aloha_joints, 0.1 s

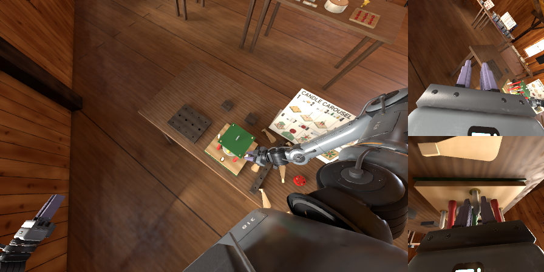R joints 41 85 -125 119 21 -18 54, 205 -357 63, 42 25 -87, -51 86 0, 24. L joints -3 92 -39 99 19 30 -76, 496 443 309, 73 -61 -31, -44 -76 47, 24. Torso joints 526. Base. Head -35 69. Camera 206 -32 873, 30 -21 -93, -57 -82 0
[-0.059, 1.604, -0.686, 1.722, 0.333, 0.525, -1.325, 0.25, 0.722, 1.478, -2.187, 2.085, 0.366, -0.322, 0.942, 0.25, 0.526, 0.000, 0.000, 0.000, -0.611, 1.200]

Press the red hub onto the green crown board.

[-0.059, 1.604, -0.686, 1.722, 0.333, 0.525, -1.324, 0.25, 0.721, 1.478, -2.187, 2.085, 0.368, -0.324, 0.943, 0.25, 0.526, 0.000, 0.000, 0.000, -0.610, 1.200]
